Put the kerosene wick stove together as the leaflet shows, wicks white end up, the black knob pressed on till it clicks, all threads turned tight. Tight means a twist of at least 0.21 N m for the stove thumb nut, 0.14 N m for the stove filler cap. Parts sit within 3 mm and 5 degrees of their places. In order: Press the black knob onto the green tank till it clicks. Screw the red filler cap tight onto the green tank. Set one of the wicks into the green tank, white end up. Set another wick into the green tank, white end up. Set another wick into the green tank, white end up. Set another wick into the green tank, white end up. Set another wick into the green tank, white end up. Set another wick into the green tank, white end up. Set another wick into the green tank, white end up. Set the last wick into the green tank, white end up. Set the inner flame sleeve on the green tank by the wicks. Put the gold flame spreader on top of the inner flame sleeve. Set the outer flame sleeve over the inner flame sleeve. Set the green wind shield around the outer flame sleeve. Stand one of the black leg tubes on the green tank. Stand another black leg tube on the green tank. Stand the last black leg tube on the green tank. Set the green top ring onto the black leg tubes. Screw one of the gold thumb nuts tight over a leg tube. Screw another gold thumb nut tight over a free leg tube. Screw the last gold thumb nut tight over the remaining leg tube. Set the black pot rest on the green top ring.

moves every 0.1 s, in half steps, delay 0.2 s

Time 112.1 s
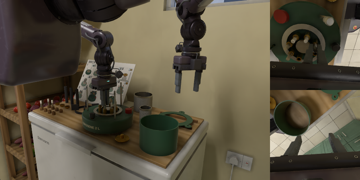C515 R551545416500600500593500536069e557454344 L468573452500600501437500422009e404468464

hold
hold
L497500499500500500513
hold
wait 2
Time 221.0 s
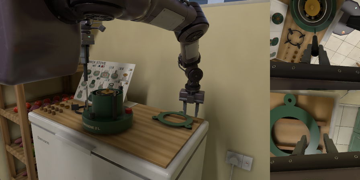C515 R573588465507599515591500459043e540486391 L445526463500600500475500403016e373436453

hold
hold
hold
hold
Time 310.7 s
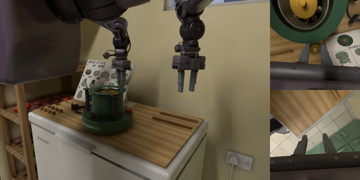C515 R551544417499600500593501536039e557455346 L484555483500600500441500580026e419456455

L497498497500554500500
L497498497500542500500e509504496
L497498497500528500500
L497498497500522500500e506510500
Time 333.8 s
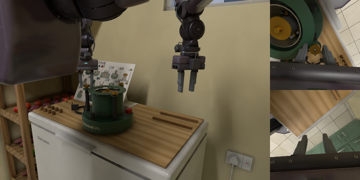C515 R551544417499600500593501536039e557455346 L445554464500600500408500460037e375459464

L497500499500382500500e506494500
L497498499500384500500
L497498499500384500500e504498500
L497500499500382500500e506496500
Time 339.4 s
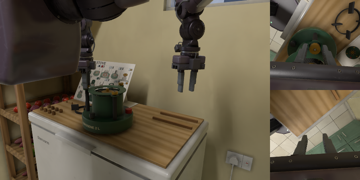C515 R551544417499600500593501536039e557455346 L445554464500600500491500600037e377454463

L497498497500382500500e501516504
L497500499502384499500e504500500
L497500499502384499500e506496500
L497498499500382500500
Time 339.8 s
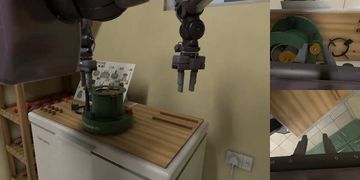C515 R551544417499600500593501536039e557455346 L445554464500600500416500555037e375459464

L499498498500382500500e503500501
L497500499500382500500e506496500
L497498499500384500500
L497500497500382500500e503500501
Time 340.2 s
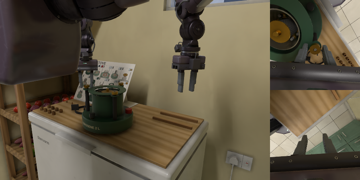C515 R551544417499600500593501536039e557455346 L445554464500600500402500480037e376459464

L497500499499382498500e502494499
L499498498499384498500
L497498499500384500500e504498500
L497500499500382500500
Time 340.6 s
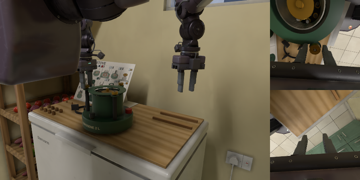C515 R551544417499600500593501536039e557455346 L445554464500600500465500406037e375459464

L499498498500382500500e505508502
L497500497500390500500
L497498499500432500500
hold
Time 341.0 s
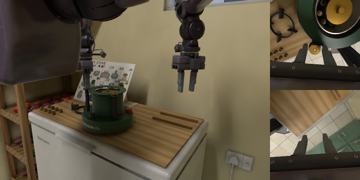C515 R551544417499600500593501536039e557455346 L445555464500600500551500414037e375460464

hold
L497500499500500500500
hold
L497498499500500500477
Le504490499
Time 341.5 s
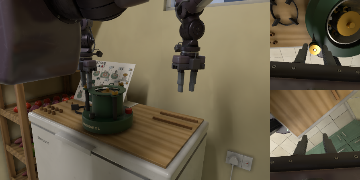C515 R551544417499600500593501536039e557455346 L445555464500600500574500433037e375461464

L497498499500510500500e507482497
L497500497500548500500e509476496
L499500496500588500500
L497500499500606500500e509480496
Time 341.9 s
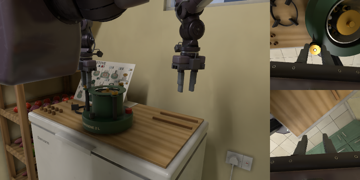C515 R551544417499600500593501536039e557455346 L445554464500600500569500428027e376459464

L497500499499608498500
L497500499500608500500
L497500499500608500500
L497500499500608500500
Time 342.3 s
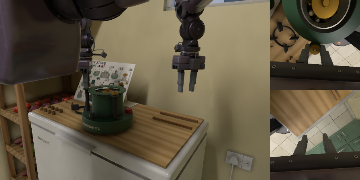C515 R551544417499600500593501536039e557455346 L445554464500600500497500400026e377455463

L497500499500608500500
L497500499500608500500e510478494
L497500499500610500500
L497500499500610500500
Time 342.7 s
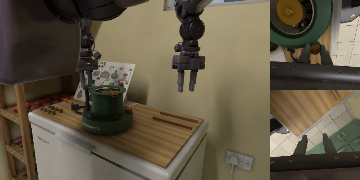C515 R551544417499600500593501536039e557455346 L445555464500600500425500434026e378452462

L497500499500608500500e503502501
L497500499500608500500e500510504
L497500499500608500500
L498500501500608500500e503506503
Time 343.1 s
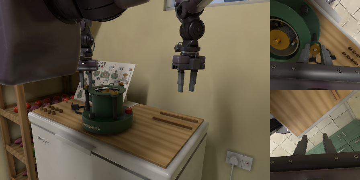C515 R551544417499600500593501536039e557455346 L445555464500600500401500512026e379449461

L500500500500608500500
L500500500500608500500e501508504
L499500498500610500500
L499500498499610498500
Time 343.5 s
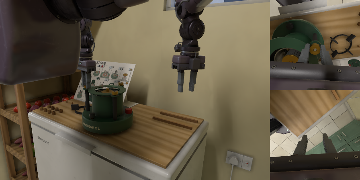C515 R550544417499600500593501536039e557455346 L445555464500600500441500581026e379449461

L499500498499608498500e503504501
L499500498500608500500
L497500499500608500500e499504503
L497500499500608500500
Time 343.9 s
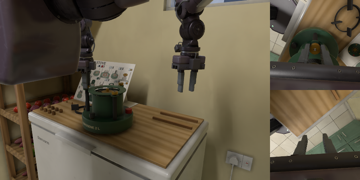C515 R551544417499600500593501536039e557455346 L445555464500600500520500598025e379449461

L497500499500608500500
L497500499500608500500
L497500499500602500500
L497500499500564500500
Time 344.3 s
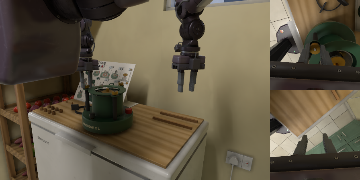C515 R551544417499600500593501536039e557455346 L445555464500600500586500551025e380448461

hold
hold
hold
L497500499500500500512
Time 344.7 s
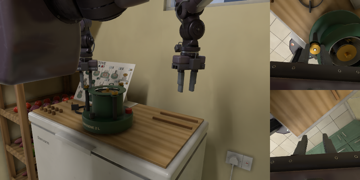C515 R551544417499600500593501536039e557455346 L445555464500600500599500515025e381445460

L497500499500498500500
L497500499500496500500
L497500499500488500500
L497498499500448500500
L497498499500406500500
L497500499500388500500
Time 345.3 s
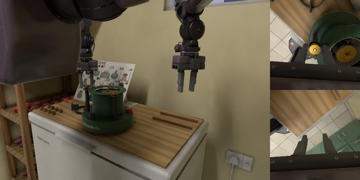C515 R551544417499600500593501536039e557455346 L445555464500600500598500520037e381446460

L497500499502384499500
L497498499502382499500e494520507
L497498499500382500500
L497498499499382498500
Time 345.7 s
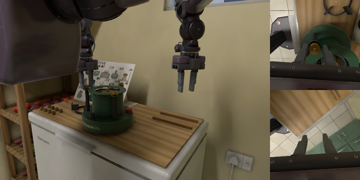C515 R551544417499600500593501536039e557455346 L445555464500600500564500577037e378451462

L497500497500382500500e496520506
L497500499500384500500
L499500498500384500500
L497500497500382500500
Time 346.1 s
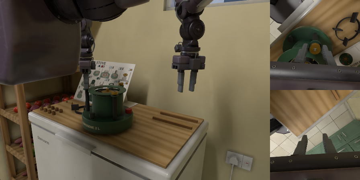C515 R551544417499600500593501536039e557455346 L445555464500600500468500595037e377455463

L497498499500382500500e499508503
L497498499500382500500e508492499
L497498499500384500500
L497500499500384500500e503504501
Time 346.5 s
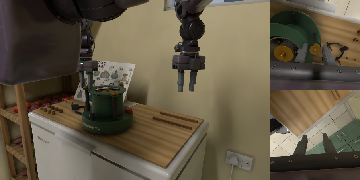C515 R551544417499600500593501536039e557455346 L445555464500600500411500545037e375459464

L497500499500382500500e506496500
L497498499500382500500
L497498499500382500500e504502500
L497500499500382500500e506494500
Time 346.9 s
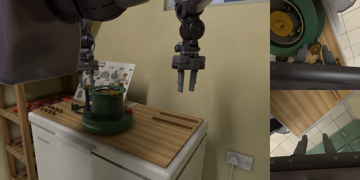C515 R551544417499600500593501536039e557455346 L445555464500600500414500448037e376459464

L499498498500384500500
L497500497500384500500e504500500
L497500499500382500500e506496500
L497498499500382500500
